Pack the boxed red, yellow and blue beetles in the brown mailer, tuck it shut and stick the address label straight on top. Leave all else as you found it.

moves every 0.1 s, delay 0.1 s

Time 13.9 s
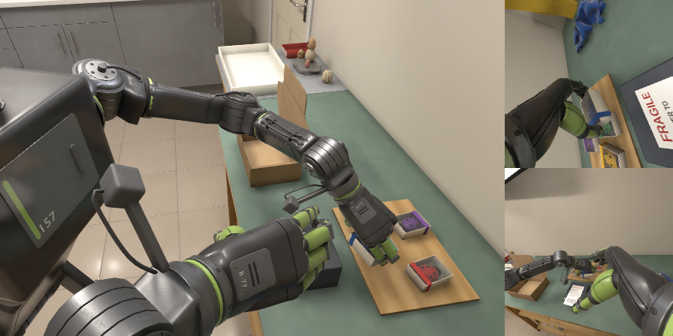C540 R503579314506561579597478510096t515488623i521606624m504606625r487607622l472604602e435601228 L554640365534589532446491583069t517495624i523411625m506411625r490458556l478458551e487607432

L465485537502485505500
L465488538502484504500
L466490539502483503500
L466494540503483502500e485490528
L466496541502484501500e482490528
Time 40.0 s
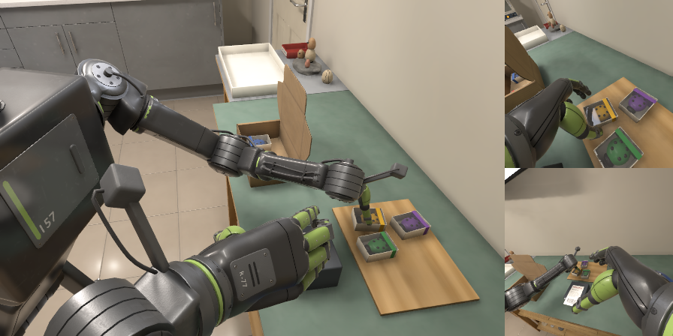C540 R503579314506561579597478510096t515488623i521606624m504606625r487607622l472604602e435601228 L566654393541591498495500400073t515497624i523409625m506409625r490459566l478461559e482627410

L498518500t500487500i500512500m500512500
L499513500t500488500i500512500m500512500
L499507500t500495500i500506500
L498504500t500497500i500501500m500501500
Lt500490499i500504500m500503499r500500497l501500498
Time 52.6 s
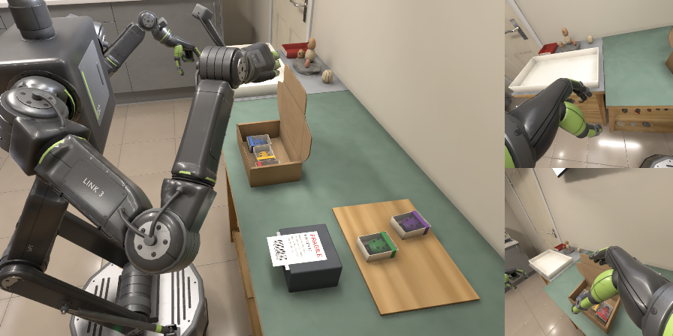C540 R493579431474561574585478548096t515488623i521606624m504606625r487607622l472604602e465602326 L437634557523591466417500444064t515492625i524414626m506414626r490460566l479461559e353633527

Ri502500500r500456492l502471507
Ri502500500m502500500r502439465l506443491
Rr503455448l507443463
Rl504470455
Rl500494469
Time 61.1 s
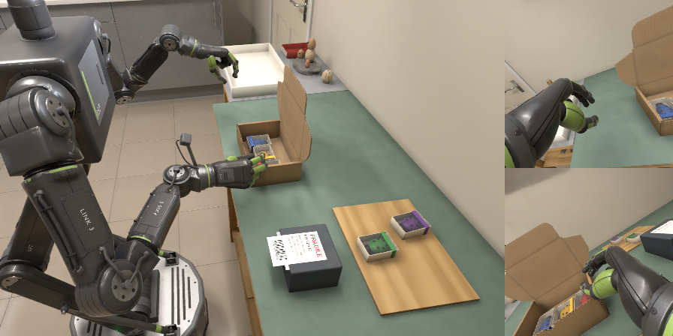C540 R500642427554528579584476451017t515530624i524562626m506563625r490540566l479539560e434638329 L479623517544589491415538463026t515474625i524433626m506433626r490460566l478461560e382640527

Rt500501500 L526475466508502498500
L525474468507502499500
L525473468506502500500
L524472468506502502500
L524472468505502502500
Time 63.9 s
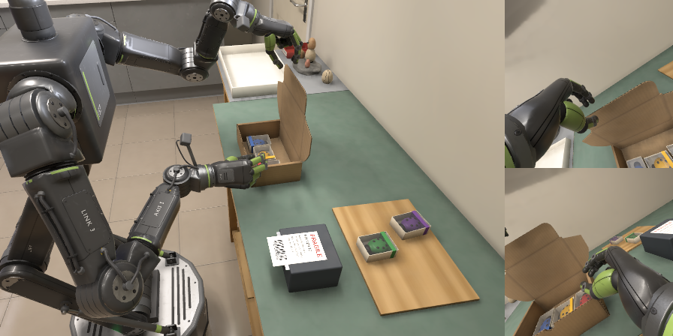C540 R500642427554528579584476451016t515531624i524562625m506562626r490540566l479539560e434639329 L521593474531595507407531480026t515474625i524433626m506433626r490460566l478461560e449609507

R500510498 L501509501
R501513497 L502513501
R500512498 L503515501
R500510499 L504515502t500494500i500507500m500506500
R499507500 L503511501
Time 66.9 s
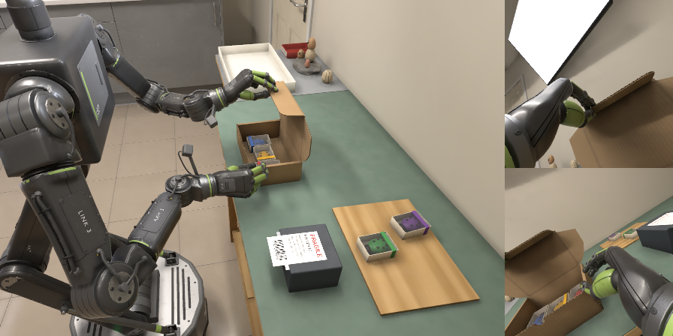C540 R501648426555527579584476451015t515532624i524562625m506562626r490540566l479539560e432639329 L511616473595524521477597494000t516460624i524448626m508447624r490458556l478458551e407644515

L501515498503501491500
Rt490494500 L501506499501500497500t503475488i497514494m496512494
R499503500 L500494499499500505500t501491497i499505498m498504498
R499501500 L498484499498500511500t501501500i500499500m501499500
R498493502498500501500 L491477498498500514500t501503500i500497500m502496500
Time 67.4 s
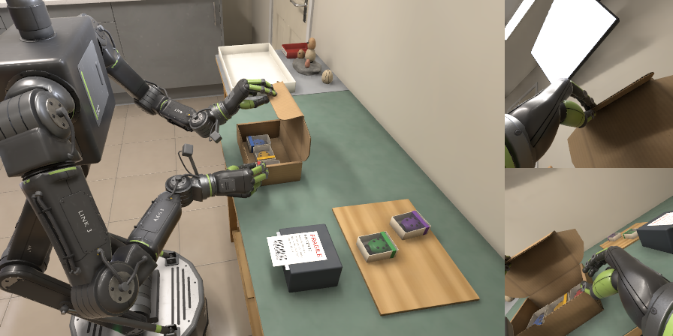C540 R501648426554527579584476451015t515532624i524562625m506562626r490540566l479539560e432639329 L511616473597514521486599497000t515461624i523447626m508447624r490457556l478458551e406644515

R498484504496502501500t491488500i500505501m500505500 L485474498497500515500t501505500i500495500m502495500
R496470510493504502500t495488500e514501513 L481473500496501514500t500514500i500483500m501486500r500502504l500501504e505496504
R494458515490505504500t503496500e523502524 L482474504494501513500t499510500i501483499m499489500r500501504l500501503e509492507
R495453518487505508500t508503501i500501500e531501534 L489476511491502512500i500490499r500500505l501502505
R498452516486504510500t508505501e538497541 L496477518488504512500i500500499m498499500r500501505l500500503
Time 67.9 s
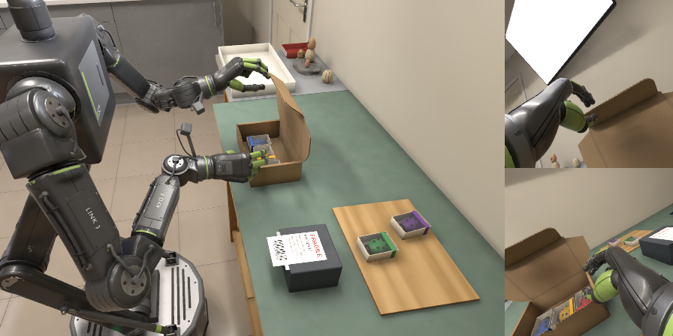C540 R499635430557539572582474449031t508521624i524567626m506567626r490540566l479539560e441640338 L503604473590540517461591488027t515473624i524430625m509433625r490459560l478459554e409642517

R503454511486500512500t505504500e542488538 L501480522487505512500i500503500m498500500r500501505l500500503
R508457504487497513500e542479530 L502483524486505512500m498500501r500501503l500500502
R514463496490493514500 L503486525486504512500r500500502
R519470489493490514500 L503490526486504512500l500500501
R526480483496487512500 L503495527486504512500r500500501l500500501
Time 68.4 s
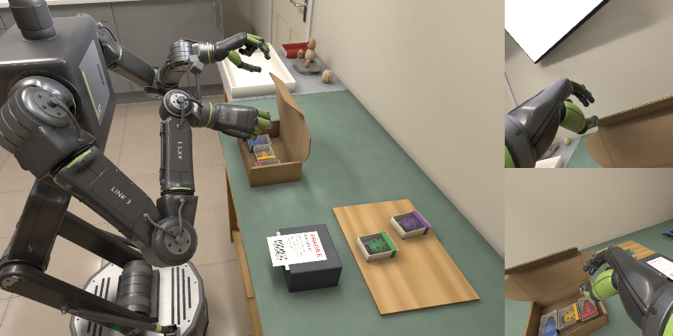C540 R504614433541566563589484458026t515526624i524567626m506567626r490540566l479539560e461629350 L504596485580560497441576471027t515474624i524432625m507432626r490460565l478460558e413631528

R531488480498485511500 L503498528486505512500
R535496477500483509500 L504502528486505512500
R537504476503483507500 L505506528486505513500l501501501
R540512475504483505500 L505510527486505513500
R541517477505483502500 L506513527486505512500
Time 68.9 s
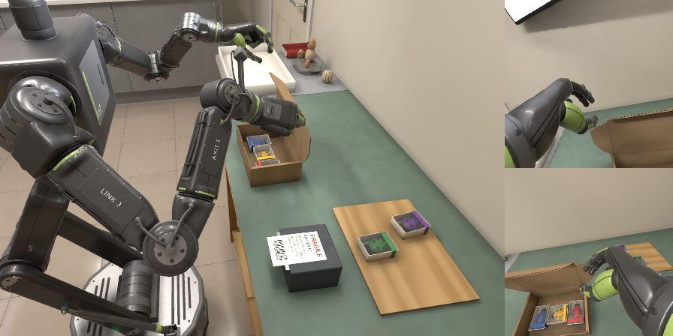C540 R520611422510571569599500487026t515526624i524567626m506567626r490540566l479539560e461620335 L506597499563572472424551460027t515474624i524432625m506432626r490460566l479461559e407623539

R536521483505486500500 L507517526486505512500
R528523491504490499500 L507520524487505512500
R516520501503494499500 L507522521487506512500
R506515507 L509523518486506512500
R500508506500500500500 L510525514487506511500
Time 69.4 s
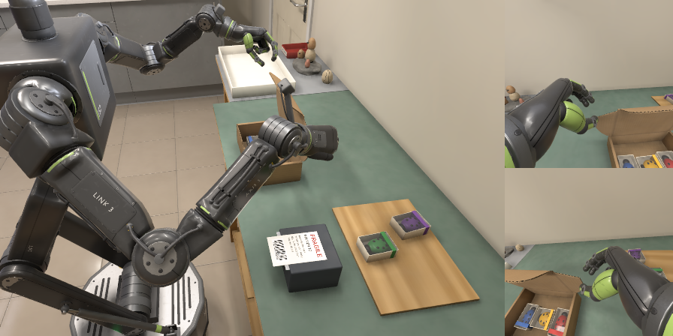C540 R535621418494566575600500507026t515526624i524567626m506567626r490540566l479539560e460621335 L509608511543574447412522459027t515474624i524432625m506432626r490460566l479461560e404619542

R499503501 L511526508488507510500
R499500499 L511524500490506509500
L510521494493504506500
L506516491497502503500
L503510491499500501500
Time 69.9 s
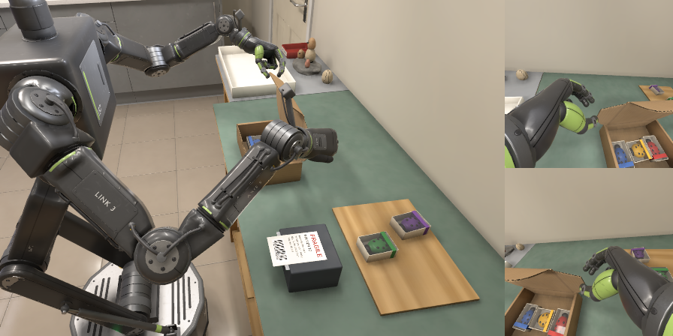C540 R535623419495567574600500507026t515526624i524567626m506567626r490540566l479539560e460622335 L514621513526567430406501466027t515474624i524432625m506432626r490460566l479461560e409621538

L500504494
hold
hold
hold
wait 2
R499499499 L500498499
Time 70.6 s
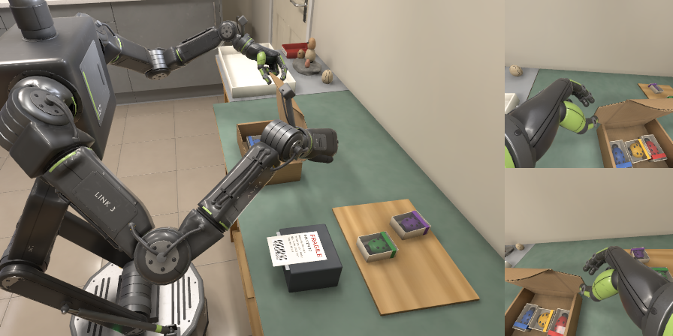C540 R535623419495567574600500507026t515526624i524567626m506567626r490540566l479539560e460622335 L515623511526567430406500465027t515474624i524432625m506432626r490460566l479461560e409622538

hold
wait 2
R498500500 L499500498
R498502501500500499500 L499501496500500499500
R497504503501500498500 L499504494
R496507505501500498500 L500505492500500498500
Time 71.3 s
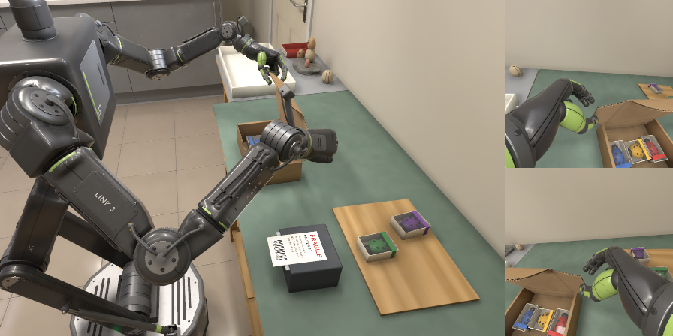C540 R535624419495567574600499507026t515526624i524567626m506567626r490540566l479539560e459623335 L515623510526567430406501465027t515474624i524432625m506432626r490460566l479461560e409623537

R496509508 L501508489
R497510511500500499500t500505500i500494500m500494500 L502510488501500498500t500496500i500504500m500506499
R498510511 L503510488
R498509510t500505500i500493500m500494500 L503508489i500504500m500505500
R498506507t500504500i500493500m500494500 L502505492t500497500i500504500m500504500
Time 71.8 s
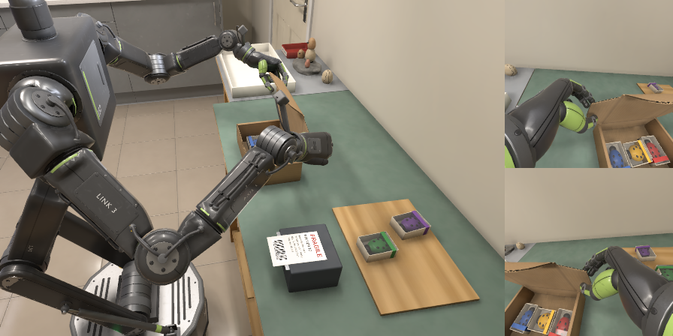C540 R534629424496566575600498507016t515530624i524562626m506562626r490540566l479539560e458626338 L517628505528567431406503465019t515470624i524436625m506438625r490460566l479461560e410626534

R499503504t500504500i500493500m500494500 L500503496i500504500m500504500
Rt500505500i500493500m500494500 L499501498t500497500i500504500m500505500
R499499500t500505500i500494499m500494499 Lt500497500i500505500m500504500
Rt500505500m500495499 Lt500497500i500505500m500505500
R498499499500502500500t500505500m500499500 L498498499500498500500t500497500i500505500m500505500
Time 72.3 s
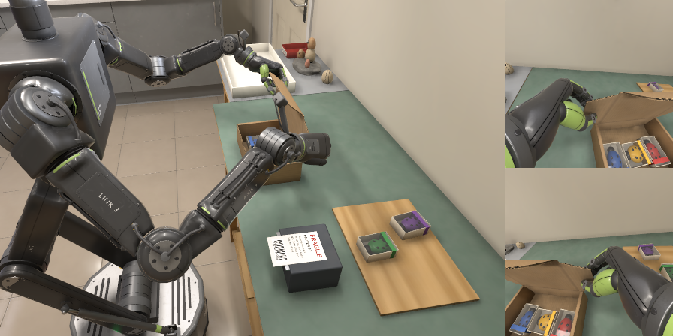C540 R534631426497566575600498507001t515537625i524552626m506553626r490540566l479539560e458627339 L518630503528567431406503465007t515466624i524443625m506445625r490460566l479461560e410627534

R496499500500506500500t500504498i499497499m500498499 L496498498500494501500t500497500i500505500m500505500
R494499500500511501500t501508497i498495499m500496498r500500497l500500498 L494499497499489501500t500496500i500505500m499500500
R492499500500515501500t501511496i498494498m500493497 L493499496499485501500t500498501m500499500
R491498501500517501500r500500497l501500497 L492499495499483501500t500497499i499501499m500504498
R490498502501519502500t502512496i499494498m499492496r500500497 L492498494500481501500t501494497i498502498m500508496r500500497l500500498
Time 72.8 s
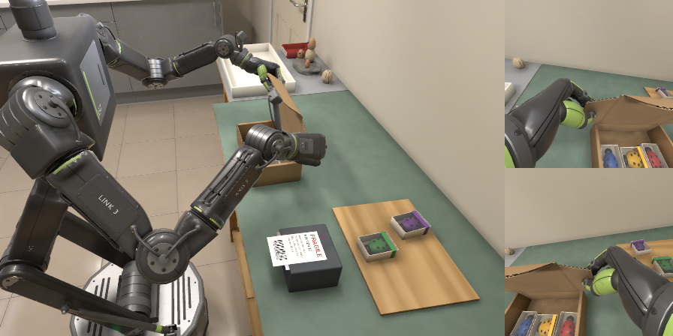C540 R532631426509567574599499489000t515538624i524550625m507553626r490540564l479539558e455631342 L516630502539567436414501449002t515463625i524449626m506445626r490460566l479461560e406631532

R489498503501519501500i499495498r500500497l501500498 L492498493500481501500t502491496i498503498m499509496
R488498504500519501500r500500497l500500498e496512520 L492498492499481500500r500500497l501500497
R488498505500519501500e498511523 L491498490499481500500i500502499r500500497
R487498507500519500500t504511496m499491495r500500497l500500498e497511528 L491498487500481500500m499509496r500500497l501499497
R486499510501519500500e497511532 L491499485500481500500m499510495r500500497
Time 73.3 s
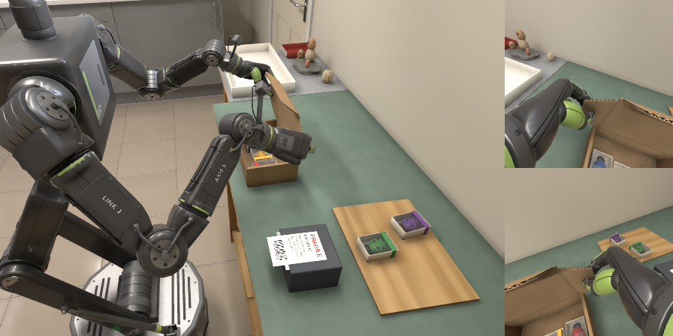C540 R528630426533567566589501455000t513539624i524550625m507555626r490540560l479540555e452638352 L512630501558567454437500422000t513461623i523449624m506446626r490460562l479461556e406639523

R486499513501519500500t505509497m499489494r500501498l500501498e499509535 L492498482499481500500
R485499516501519499500 L493499479499481499500t505494499i499504499m499511495r500499497l500500498
R484499518501517498500i497492497m499491496r499501499l500501498 L494499477500482497500
R484501519501516496500 L493502476500484495500i498507498m500506497l500500498e507511470
R482505516502512491500t502511497m499495498r500501499l500501499 L490505477501488491500r499499498l500499499
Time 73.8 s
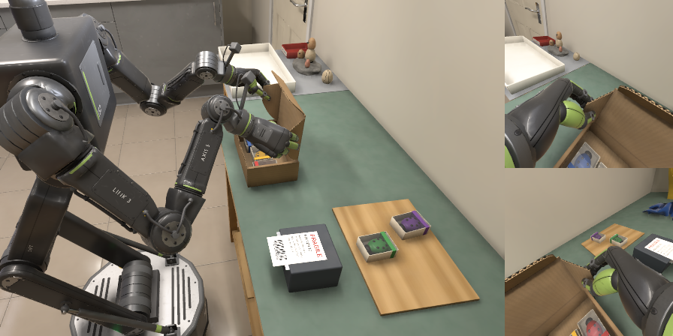C540 R521631432558565550566499425000t516538624i524553626m507551624r490541557l478541551e450643370 L509630492574564479471502404000t516463624i524446626m506450625r490459558l479460552e411646507

R481509513503507487500 L488509480502493487500t501491497i499507497m500503498l500499499
R481513508504502484500m499497499r500502499 L486513484502498484500
R482516505504499482500e480511481 L486516487503502483500t498492497m499505498r500498499l500499499
R484519502503496482500 L487519490504504482500
R487521501502495482500t498510497 L488521492505505482500e461502511
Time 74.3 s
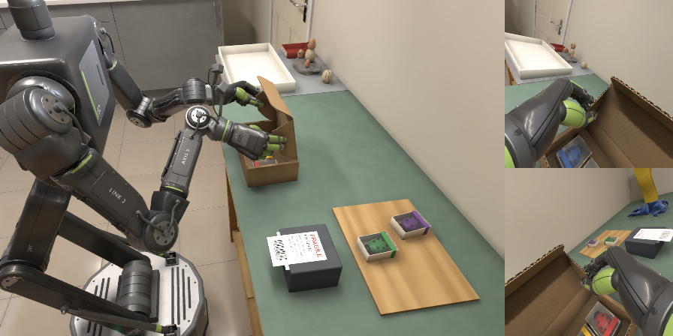C540 R514635434577543548558487419001t518538625i525557627m506552625r490543556l478542551e439649365 L503634488589543488480513403003t518462624i525442627m506448625r490457556l478458551e394652505

R489523499502494483500 L490523494505506483500
R491524499501493484500 L492523496506507485500
R494521499500493487500 L495521497505507488500t496493498
R497517500499494491500 L498517497504506492500
R499511502499496495500 L500511497503504496500
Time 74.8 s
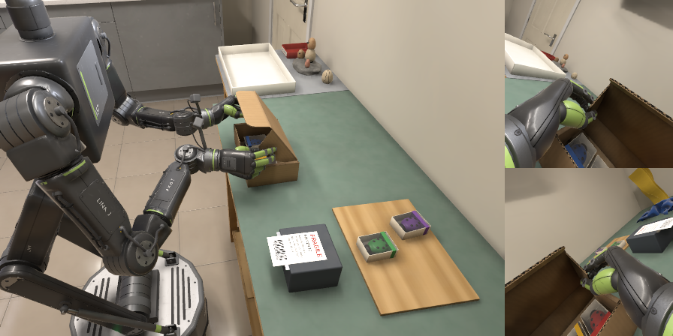C540 R509643432582517555557472423001t517538625i525557627m506552625r490543556l478542551e433650354 L497642488597517484480529406003t517463624i525442626m505448626r490457556l478458551e381651509

R500507503 L502507496
R500504503 L502504496
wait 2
Rt498510496m500496498
Lt499496499i498506499m500503499
Lt501500500i500501500m500501500
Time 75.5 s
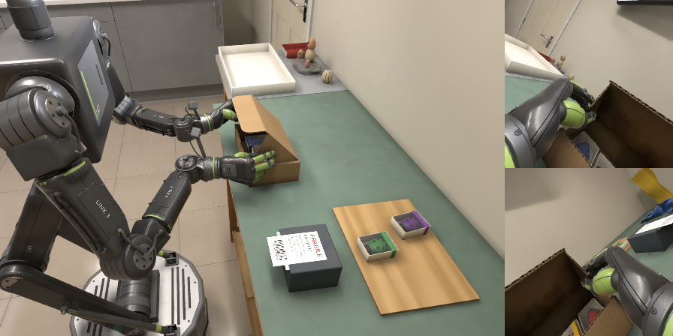C540 R509644431582514556557470424001t517538624i525557627m506552626r490543556l478542551e433650353 L497644488598514483480531407003t516463624i525442626m505448626r490457556l478458551e380651509

Lt500502500i500498500m500498500
Lt500504500i500497499m500496500
Lt499506500i499495499m500490499r500501502l500501501
Lt499504500i499497498r500503503l501503503
Lt499501500i498500498r500501505l500501504
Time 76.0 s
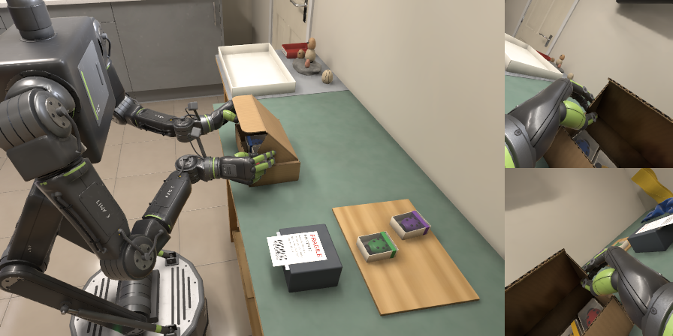C540 R509644432582514556557470424001t517538624i525557627m507552625r490543556l478542551e433650354 L497644487597515482478531407016t516468624i525435626m505441625r490458557l478459551e380651509

Lm501499500r500501503l500501503
Li498504499r500500502l500499504
Ri496486495 Lr500500502l501501504
L497500499i499505499r500500502l501501504
L492500498i500506499r500500502
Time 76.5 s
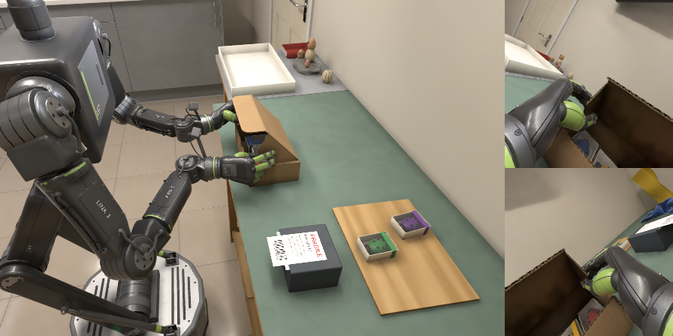C540 R509644432582514556557470424001t517538624i525557627m507552625r490543556l478542551e433650354 L497644487597515482478531408018t515468624i523434625m506438625r490459562l478461558e380651509

L484500499r500500502
L476499500i500507499r500500502
Rt498510497m500498499 L474496506500501500500i499507499r500500502
L479490515501502500500e481485524
L489482523503505502500t500513500i500487501m500487500e489478536
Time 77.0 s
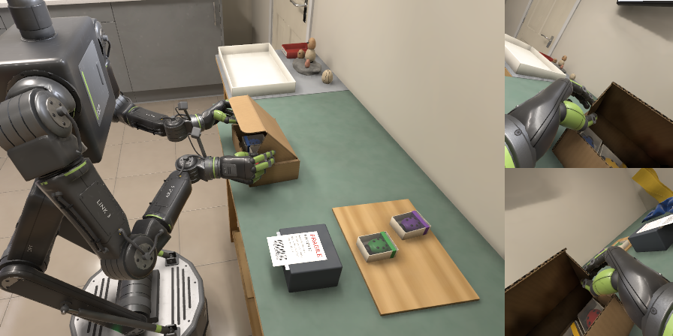C540 R509644432581514556558470424001t516537624i524556627m507551625r490543556l478542551e433650354 L487644489597516481477531408014t515468624i523441624m506438625r490459565l479461560e370647515

L500472527506509504500t500525500i501474501m500475500e498470545
L510462522509511505500t500527500i501470501m500474500e509466547
L518455512512511505500t502520500e523465543
L523455500514510506500t501509500m500493500e533469534
L525456489516508507500t500502500e543475523
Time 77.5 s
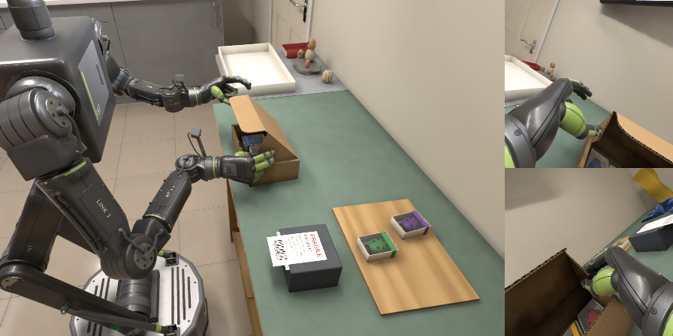C540 R509644432581514556558470424001t516538624i524556627m507551625r490543556l478542551e433650354 L492624498590530468457543421076t515500625i524409626m507409625r490459565l479461560e378630537

L525459478516506508500e551483512
L524464470517505508500t501499500
Rt497510496i497486495m499498499 L523470461516506508500
L520476454516506509500t509504500
Rt494510497 L516484448515506509500t512509501e562496476
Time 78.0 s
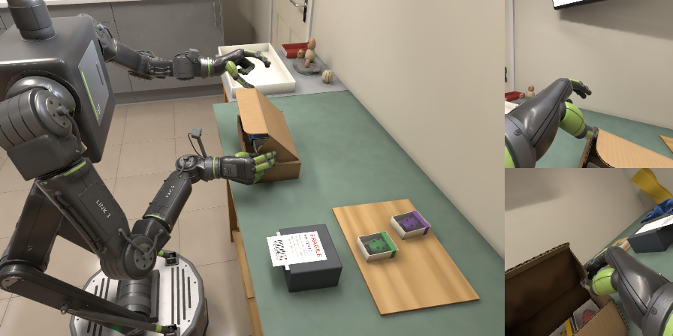C540 R509645431583515554556470423004t519538624i525562628m506552625r490543556l478542551e433650353 L504606484580553472442557442064t505487624i524408626m507408625r490459565l479461560e406624538

Rt493509497m500499500 L512492443514507509500t516514501
Rt497512496i498477494m500495497 L508501441513509510500t518520501
L503508440513510509500t520523500
Ri499493497m500496498 L496508448512509507500t503506499e534498469
Ri498495498 L489512452511510507500t495497500r500501501e525497475
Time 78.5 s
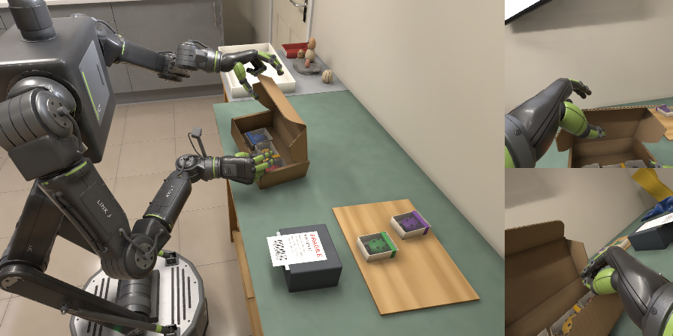C540 R509645433581515556558470424000t516543623i524550625m506549624r490543556l478542551e433650354 L507605459567571476426558465081t523504624i524408626m507408625r490459565l479461560e431621523

L487516460509509506500t493494500e516500480
L488517473506507504500
Rt500505498i498496498m499498499 L490517484503505503500t498498500
Rt500499500i500502500m500504500r500499504l501498502 L493515493
R498499500t500491501i501511501m500510501r500497508l500499505 L495511498
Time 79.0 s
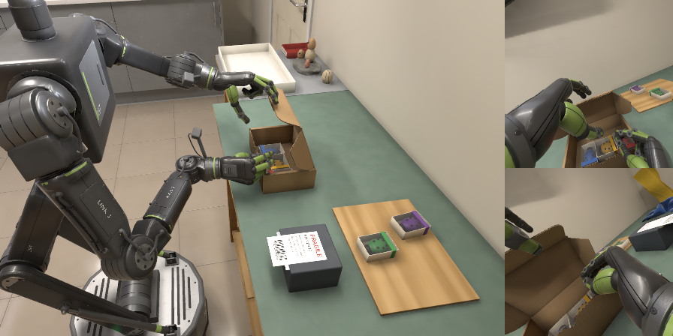C540 R509645432581516557559470425000t515543623i524550625m506550624r490543556l478542551e433650353 L502615443557579477418554483076t516498624i524408626m507408625r490460566l479461560e435623517

R497499499t500489501i501510500m500512501r500499506l500499505 L497507500500500500500
R493499497i500508500r500500502l500499503
R486500495r500500502l500500502
R481500493500498501500r500499503l500500502e494499487
R481500492499494502500 Lm499501500
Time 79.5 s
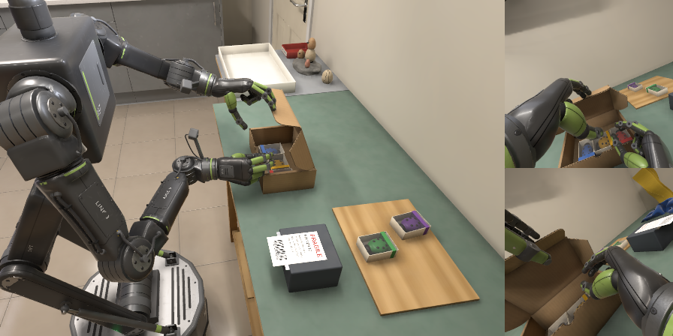C540 R505646431581516557559470425015t515532624i524562626m506562625r490541564l478540557e431650350 L501617443557579477418554483076t515498624i524408626m507408625r490460566l479461560e434624517

R487499491499490503500l501500502
R494499490498486505500
R499499490498484506500
R501499491498484505500l500499501
R500499493498487504500 Lm500501500
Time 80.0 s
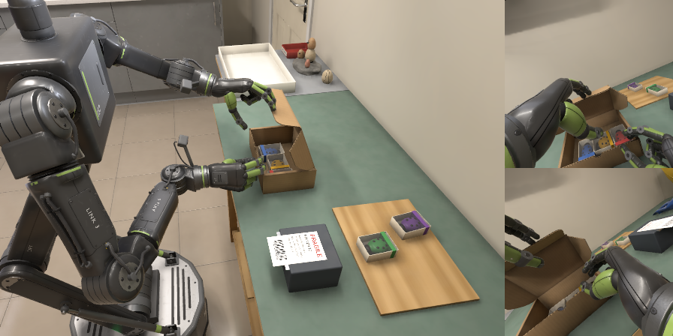C540 R500646426562525574578474444016t516531624i524562626m506563625r490540566l479539559e432642333 L501617443557579477418554483076t515498624i524408626m506408625r490460566l479461560e434624517

R499498496499491503500
R499498498499495502500 Lm500501500
hold
hold
hold
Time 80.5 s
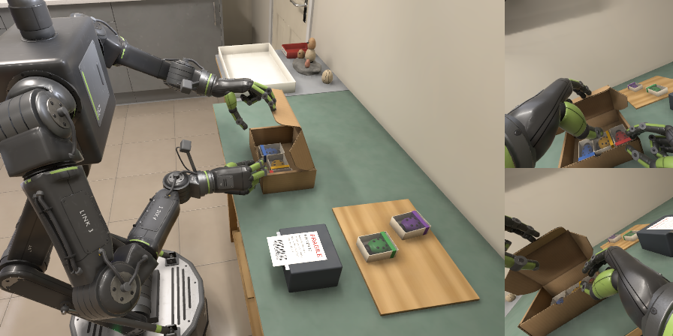C540 R500646425554528579584476451016t516531624i524562626m506563625r490540566l479539560e433638328 L501617443557579477418554483075t515498624i524408626m506408625r490460566l479461560e434624517

hold
hold
R499500501 L499500501
hold
Lm500502500
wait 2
R498497500 L496497500m500501500
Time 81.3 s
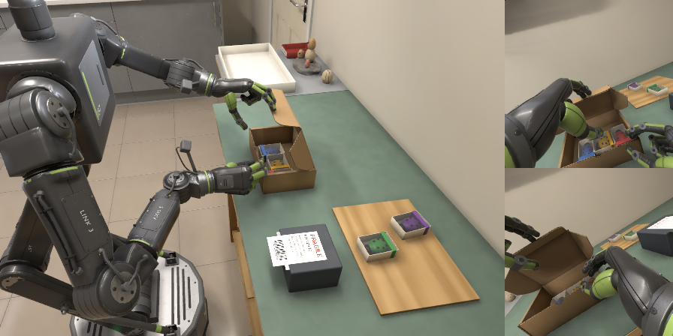C540 R500646425554528579584476451016t516531624i524562626m506563625r490540566l479539560e433638328 L501617443557579477418554483075t515498624i524408626m506409625r490460566l479461560e433624518

R496494500 L494493502
R494491500500501500500 L492486506497498500500
R493487500499502500500t499495501i500505500m500505500e503500501 L492480512495496501500t500494500i500504500m500507500
R495483501498505501500e506502506 L493476522492493502500t500488500i500510499m500512500e499492509
R499479502497507501500t500496500e507504512 L496475530489491502500t500488500i500510500m500512500e496491514
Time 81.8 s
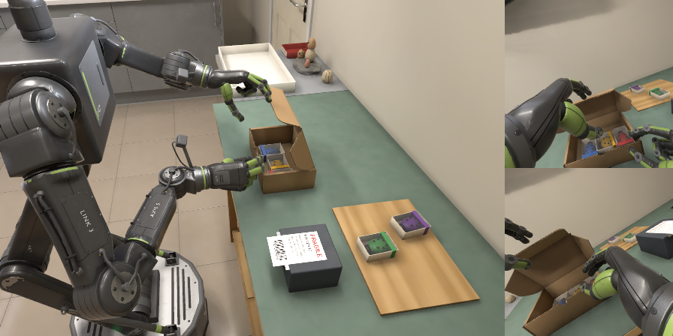C540 R498641425557529577582475448023t515528625i524566626m506566625r490540566l479539560e434638329 L498610448557578475418552474063t515492624i524413626m506416625r490460566l479461560e434622519

R503477502496509502500e510507518 L499478536486490502500t500489500i500511500m500512500
R507476500495510503500e513507522 L501483539485489503500t500490500i500512500m500512500
R510474497495510505500e516504522 L503489541485488503500t499491500i500512500m500505500
R513474494496510507500e519499521 L505495541486488502500t499492500i500506500m500505500
R516477489496508509500 L506503540486488502500t500497500i500504500
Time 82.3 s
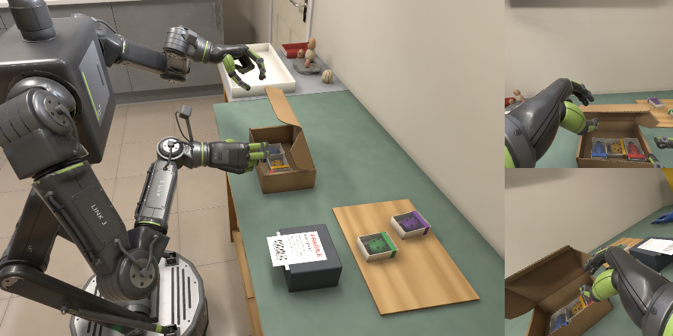C540 R503629424567540563574477436025t515526624i524567626m506567625r490540566l479539560e441641339 L499602469560572466425537446032t515477624i524431626m506430625r490460566l479461560e425621529

R519479485496506510500 L507509539486488501500m500501500
R521483482497503510500 L507517538486487501500t501493498i499506499m500504499r500500499l500500499
R523488480499502510500 L507523537486488500500t500499500i500501500m500501500r500499500l500499500
R525494481499501509500 L508528533486489500500t500492498i499504499m500505499r500499499l500499499
R523499485499500508500e510487491 L509531528488490500500t499502501i500498500m500499500r500500501l500500501e473512503
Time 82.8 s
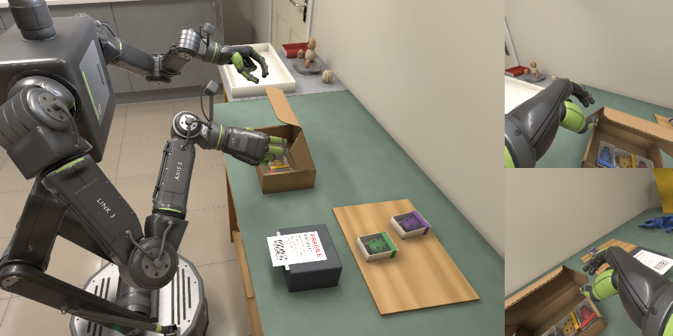C540 R515622415561555557573488433026t515526624i524567626m506568625r490540566l479539560e450635339 L503612489567563462439518423022t515472624i523435625m506434625r490459566l478461559e409627534

R520503492500499505500e508490494 L510531519491492500500e481511499
R516505498500499503500 L511527511493495499500
R510506501 L510519503496497499500t500501500
R505504503 L508511498
R502503503 L504504497500499500500r500500499
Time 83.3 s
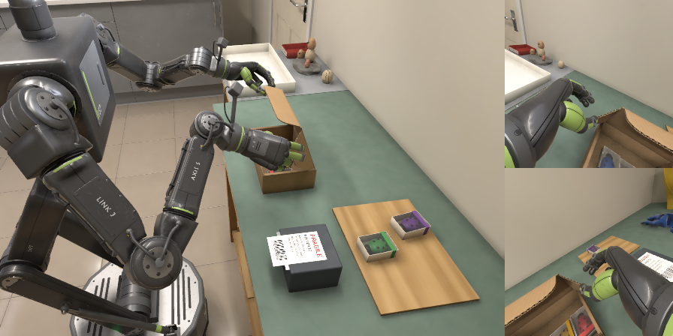C540 R523625414557558558575492434026t515526624i524567626m506568625r490540566l479539560e452632338 L509625495571559461446510416026t515473624i524433625m506433625r490460567l478461560e404632531

R500500501 L500500498
hold
hold
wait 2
R499499499
R499499498
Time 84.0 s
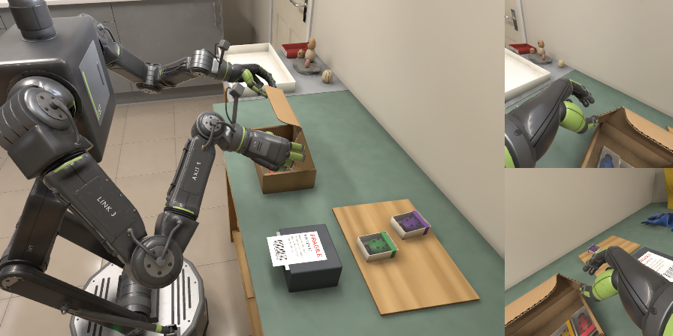C540 R523625414558558557575492434026t515526624i524567626m506568625r490540566l479539560e452632339 L509625494571559461446510416026t515473624i524433625m506433625r490460566l478461560e404633531

hold
hold
hold
R499502500501500498500 L499502498500500498500
R498505501501500496500 L498505497500499496500
R498510501501500494500 L498510495500497494500
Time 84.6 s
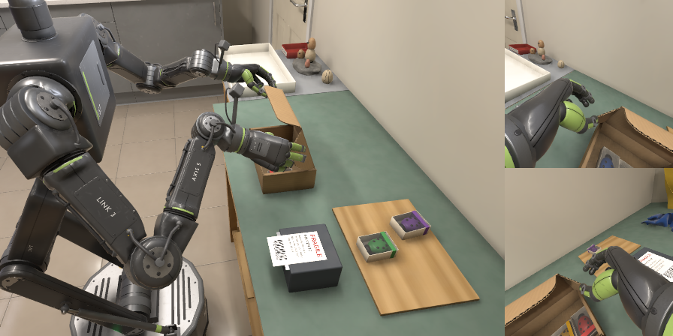C540 R523626414559557558574491434026t515526624i524567626m506568625r490540566l479539560e451633338 L509626494572557462447511416026t515473624i524433625m506433625r490460566l478461560e403634530

R499512501502500492500 L498513493500496492500
R500515503502500492500 L501515490500497492500
R503514506501500494500t500505500i500494500m500495500 L505513490501497493500t500496500i500504500m500504500e496513485
R507511508 L509511492
R509508509500500498500t500505500i499493500m500495500e504501508 L511508494t500496500i500504500m500504500
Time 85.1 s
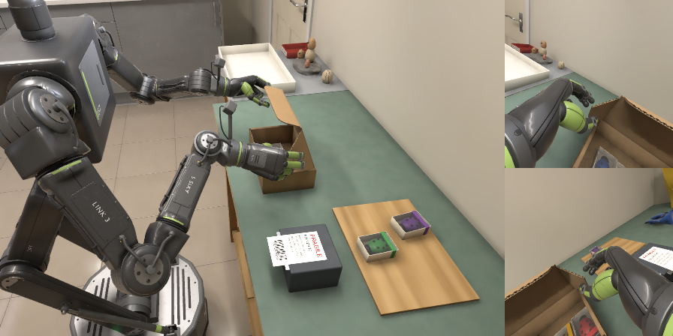C540 R524633416565548559573483434020t515529624i524564626m506565625r490540566l479539560e446637339 L511633490581548467453518413022t515471624i524435625m506435625r490460566l478461560e400641522

R507505508t500504500i499493500m500495500 L509505496t500496500i500504500m500504500
R504502504t500504500i500494500m500495500 L505503497i500504500m500504500
R501501502t500504500i500493499m500495500 L501500498500500499500t500496500i500505500m500504500
Rt500504500i500494499m500495500 Lt500496500i500505500m500505500
Rt500504500m500495500 Lt500496500i500505500m500505500
